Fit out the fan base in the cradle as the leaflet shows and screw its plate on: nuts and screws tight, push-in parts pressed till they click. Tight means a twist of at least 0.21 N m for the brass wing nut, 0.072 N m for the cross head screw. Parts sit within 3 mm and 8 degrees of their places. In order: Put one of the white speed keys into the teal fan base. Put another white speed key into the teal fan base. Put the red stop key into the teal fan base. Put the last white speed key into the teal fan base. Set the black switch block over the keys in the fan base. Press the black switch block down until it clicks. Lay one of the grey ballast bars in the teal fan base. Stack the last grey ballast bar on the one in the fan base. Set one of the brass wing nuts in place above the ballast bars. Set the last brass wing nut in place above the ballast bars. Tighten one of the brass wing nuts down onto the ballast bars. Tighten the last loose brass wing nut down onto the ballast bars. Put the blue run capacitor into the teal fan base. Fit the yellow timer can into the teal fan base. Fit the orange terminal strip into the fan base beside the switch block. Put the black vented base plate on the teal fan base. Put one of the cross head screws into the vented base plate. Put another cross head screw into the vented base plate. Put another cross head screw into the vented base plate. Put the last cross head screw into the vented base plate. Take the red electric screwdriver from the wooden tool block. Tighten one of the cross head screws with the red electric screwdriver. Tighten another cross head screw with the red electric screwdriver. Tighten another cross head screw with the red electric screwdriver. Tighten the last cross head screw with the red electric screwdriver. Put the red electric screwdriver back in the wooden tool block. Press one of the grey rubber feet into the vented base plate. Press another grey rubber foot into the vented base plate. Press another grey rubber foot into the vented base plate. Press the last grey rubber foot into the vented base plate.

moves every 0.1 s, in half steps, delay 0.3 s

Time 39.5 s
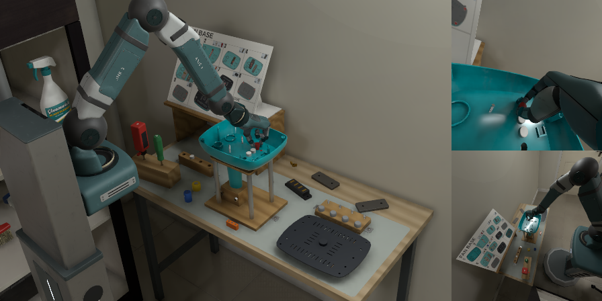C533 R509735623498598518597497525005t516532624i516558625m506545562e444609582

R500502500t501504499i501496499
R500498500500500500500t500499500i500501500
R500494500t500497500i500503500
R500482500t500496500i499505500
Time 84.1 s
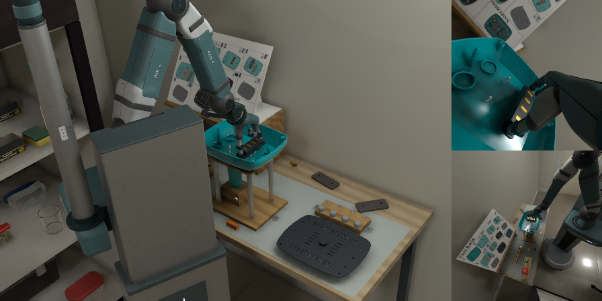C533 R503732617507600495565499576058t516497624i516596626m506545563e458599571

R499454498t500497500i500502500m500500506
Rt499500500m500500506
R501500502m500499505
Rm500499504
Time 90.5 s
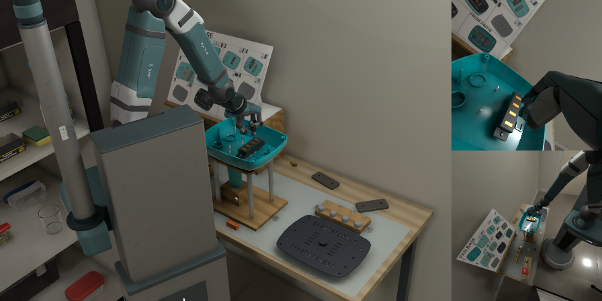C533 R504722617501600501574499567003t519538606i515568629m506544575e451594564

Rt500496499
hold
Rt500498500
hold
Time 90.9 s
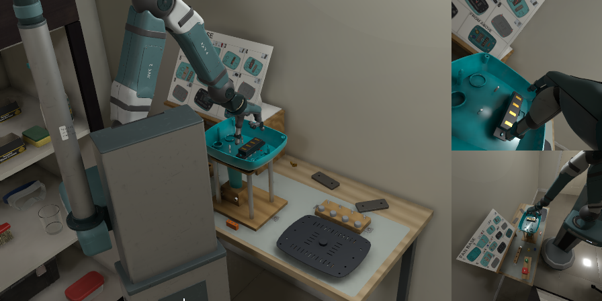C533 R504722617501600501574499567067t515491624i515601625m506544575e451594564

Rt502510501i507507498m500495501
Rt502509502i507500501m500499505
Rt501504501i506484504m499503509
Rt499496500i504483504m499504509
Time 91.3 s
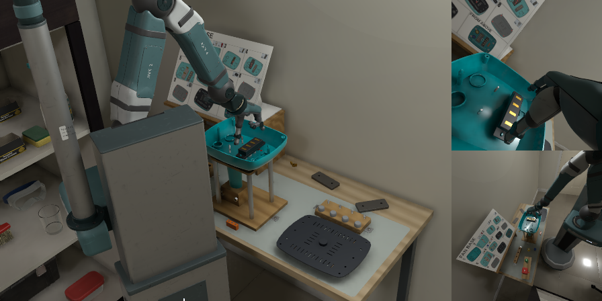C533 R504722617501600501574499567070t515487623i515601625m506544575e451594564

Rt499496500i503483503m499504509
Rt500496499i502483501m500505509
Rt500502500i500483500m500506509
Rt501506500i499483499m500507509
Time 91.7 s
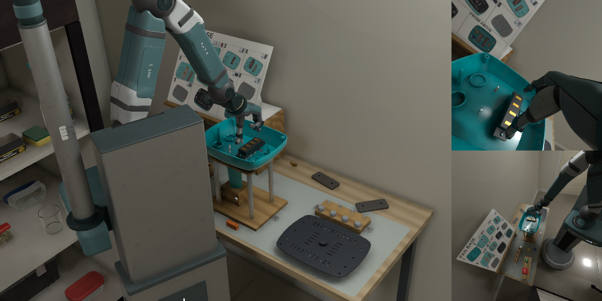C533 R504722617501600501574499567059t516492624i523588629m505545584e451594564

Ri498484498m500507508
Ri498484497m500508508
Ri498484496m500509508
Ri498488496m500510507
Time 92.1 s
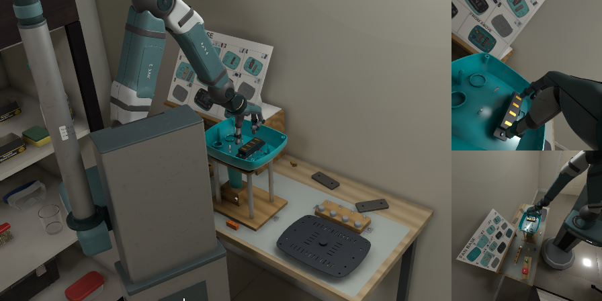C533 R504722617501600501574499567050t517495624i524568629m505552596e451594564

Ri499492496m500510507
R506496500500502500500i499495497m500511506
R527482498500506500500i499495497m500512505
R554468494500512500500i499495496m500512505
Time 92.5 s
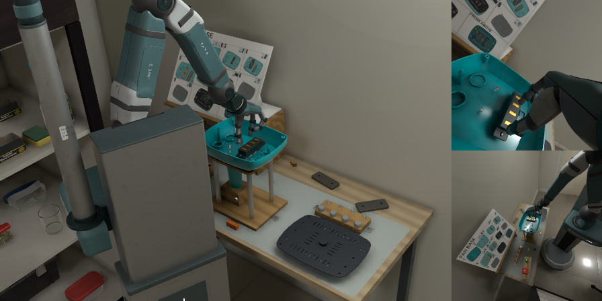C533 R504722617501600501574499567044t517497624i521550624m505563605e451594564

R579466493501516502500i500495496m500513504
R596476493501520502500i500496496m500513503
R605494493503520501500i500496496m500514502
R607508493503520501500i499496496m500514501
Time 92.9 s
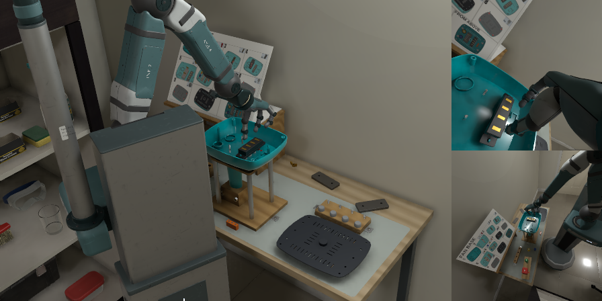C533 R511718616500600501578499563048t517497624i520543620m505577612e451594563

R606520491503518501500i499496496m500511501
R602530492503518501500i498497496m500508502
R598540492503516501500i499497496m500505502
R596546493503514501500i500498496m500504502
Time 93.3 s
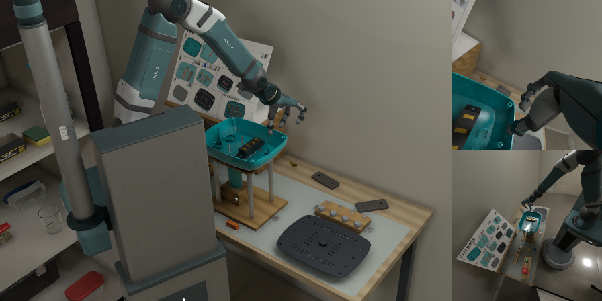C533 R535718616498600503587500549054t517497624i520537614m505596615e464599566

R594552493503512501500i500498496m500505502
R592556494503512501500i500498496m500505502
R590558493502512499500i500498496m500505502
R588560494502512499500i500498495m500505501
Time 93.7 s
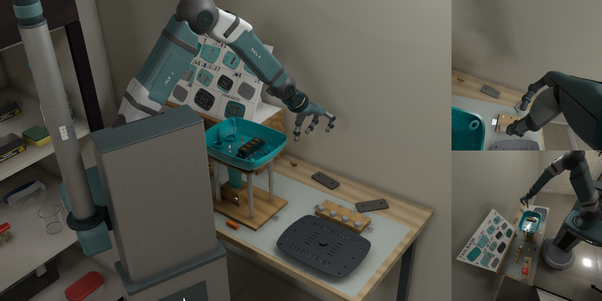C533 R556727615497600505592501539056t517497624i519534609m505603618e479610570

R585562492502512499500m500505501
R581566494502510499500i500498495m500505501
R577572493502510499500i500499495m500505501
R572578493502508499500m500505501
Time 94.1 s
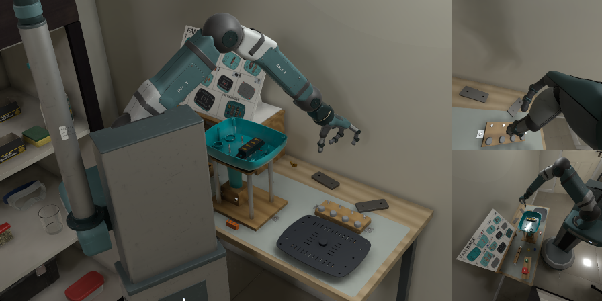C533 R572738614496600506595502532058t517497624i519532603m505608620e489621572

R566582493501506497500i500499495m499505500
R561584491501506497500i500499495m499505500
R550578491501506497500i500499495m500506500
R538566494i500500495m500505500
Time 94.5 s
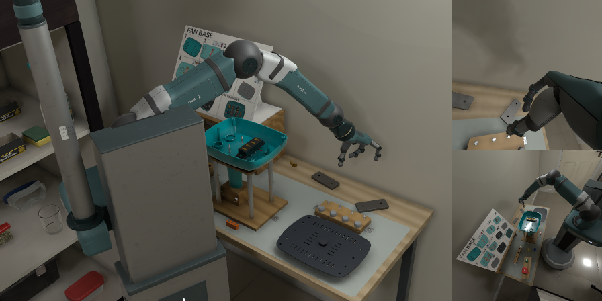C533 R590756613495600507597503526061t517497624i519530597m505616621e503645573

R522540496501502497500i500500495m500505499
Ri500500495m500506499
Ri500500495
Ri500500495m500505499
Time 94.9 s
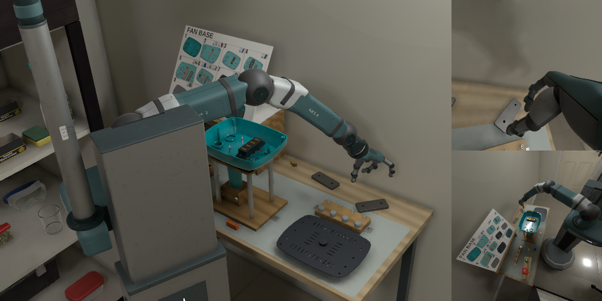C533 R598769611495600508597503523064t517497624i519529590m504623621e508662573

Ri500501496m500503499
R502500499i500501496
Ri500501496
Ri500501496
Ri500501496
